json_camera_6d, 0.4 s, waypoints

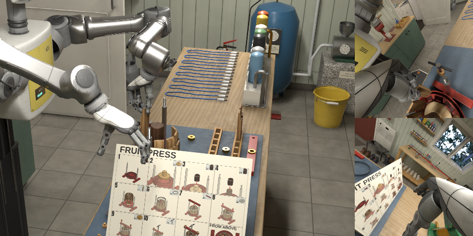R -146 94 1477, -3 89 45, 98 11 -15, 104, tips 9 -10 133, 25 112 135, 7 113 135, -11 113 131. L -118 -31 1964, 13 93 34, 78 12 -62, 3, tips 16 -37 136, 22 -57 131, 3 -56 128, -11 -44 71. Base. Camera 1110, 2 -89 -45
{"right": {"position": [-0.146, 0.094, 1.477], "rotation": [0.184, -0.436, 0.881, 0.983, 0.106, -0.153], "gripper": 0.104, "thumb": [0.009, -0.010, 0.133], "index": [0.025, 0.112, 0.135], "middle": [0.007, 0.113, 0.135], "ring": [-0.011, 0.113, 0.131]}, "left": {"position": [-0.118, -0.031, 1.964], "rotation": [0.616, -0.339, 0.711, 0.778, 0.118, -0.617], "gripper": 0.003, "thumb": [0.016, -0.037, 0.136], "index": [0.022, -0.057, 0.131], "middle": [0.003, -0.056, 0.128], "ring": [-0.011, -0.044, 0.071]}, "base": [0.000, 0.000, 0.000]}

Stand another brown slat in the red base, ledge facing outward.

{"right": {"position": [-0.146, 0.093, 1.478], "rotation": [0.184, -0.438, 0.880, 0.982, 0.107, -0.153], "gripper": 0.104, "thumb": [0.009, -0.010, 0.133], "index": [0.025, 0.112, 0.135], "middle": [0.007, 0.113, 0.135], "ring": [-0.011, 0.113, 0.131]}, "left": {"position": [-0.122, -0.003, 1.958], "rotation": [0.723, -0.291, 0.627, 0.682, 0.156, -0.714], "gripper": 0.000, "thumb": [0.023, -0.072, 0.121], "index": [0.021, -0.041, 0.123], "middle": [0.006, -0.045, 0.122], "ring": [-0.011, -0.044, 0.071]}, "base": [0.000, 0.000, -0.001]}
